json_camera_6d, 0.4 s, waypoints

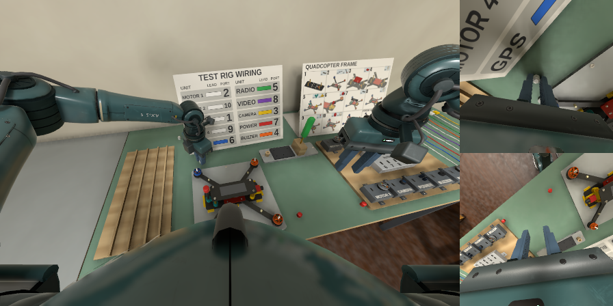R 284 32 366, 0 67 74, -99 -12 11, 28. L -113 26 598, 0 66 75, 70 53 -47, 15. Base. Head 0 48. Camera 479, 0 -67 -74
{"right": {"position": [0.284, 0.032, 0.366], "rotation": [-0.163, 0.733, -0.661, -0.987, -0.121, 0.109], "gripper": 0.028}, "left": {"position": [-0.113, 0.026, 0.598], "rotation": [0.712, -0.523, 0.469, 0.702, 0.534, -0.471], "gripper": 0.015}, "base": [0.000, 0.000, 0.000], "head": [0.001, 0.837]}

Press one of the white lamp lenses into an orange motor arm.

{"right": {"position": [0.284, 0.032, 0.366], "rotation": [-0.163, 0.733, -0.661, -0.987, -0.121, 0.109], "gripper": 0.028}, "left": {"position": [-0.113, 0.023, 0.595], "rotation": [0.712, -0.523, 0.468, 0.702, 0.535, -0.470], "gripper": 0.000}, "base": [0.000, 0.000, 0.000], "head": [0.001, 0.836]}
